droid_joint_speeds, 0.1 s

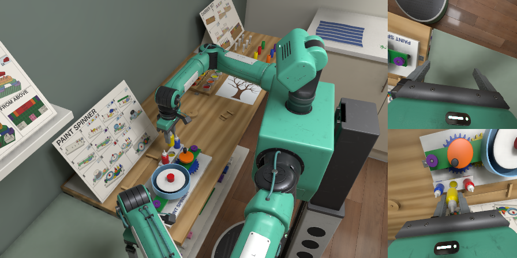R joints 86 25 -85 110 -92 95 -88, 502 -38 125, 0 -1 -100, 15 99 -1, 28. L joints 79 85 -76 127 91 -93 42, 415 415 136, 0 0 -100, 0 100 0, 110. Torso joints 680. Base. Camera 117 828 1050, 23 -69 -68, -95 -31 0

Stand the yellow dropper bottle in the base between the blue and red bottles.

[-0.11, -0.03, -0.10, -0.01, -0.14, -0.10, 0.01, 0.80, 0.00, 0.01, 0.00, 0.00, 0.00, 0.00, -0.01, 0.00, 0.000, 0.000, 0.000, 0.00]
